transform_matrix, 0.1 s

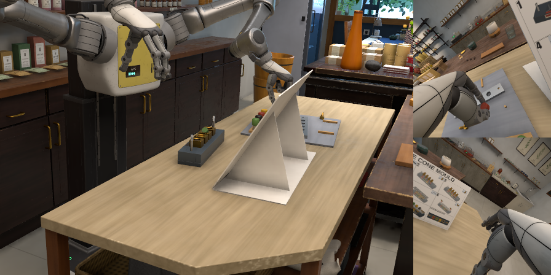R 561 -450 1144, 0 0 -100, 100 0 0, 104, tips 9 -10 133, 25 112 135, 6 113 135, -11 113 131. L 579 221 956, 0 0 -100, -86 -50 0, 6, tips 16 -36 134, 17 -67 135, 7 -48 69, -11 -46 62. Base. Camera 1300 -1254 1337, -54 78 -31, 81 58 4
right matrix: -0.004 1.000 -0.003 0.561 1.000 0.004 -0.001 -0.450 -0.001 -0.003 -1.000 1.144; gripper: 0.104; thumb: 0.009 -0.010 0.133; index: 0.025 0.112 0.135; middle: 0.006 0.113 0.135; ring: -0.011 0.113 0.131
left matrix: 0.504 -0.864 0.002 0.579 -0.864 -0.504 0.005 0.221 -0.003 -0.004 -1.000 0.956; gripper: 0.006; thumb: 0.016 -0.036 0.134; index: 0.017 -0.067 0.135; middle: 0.007 -0.048 0.069; ring: -0.011 -0.046 0.062
base: 0.000 0.000 0.000

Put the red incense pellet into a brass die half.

right matrix: -0.004 1.000 -0.002 0.561 1.000 0.004 0.000 -0.451 0.000 -0.002 -1.000 1.144; middle: 0.007 0.113 0.135
left matrix: 0.449 -0.893 0.001 0.556 -0.893 -0.449 0.005 0.155 -0.004 -0.003 -1.000 0.956; gripper: 0.000; thumb: 0.017 -0.042 0.133; index: 0.018 -0.061 0.134; middle: 0.007 -0.049 0.069; ring: -0.011 -0.045 0.062
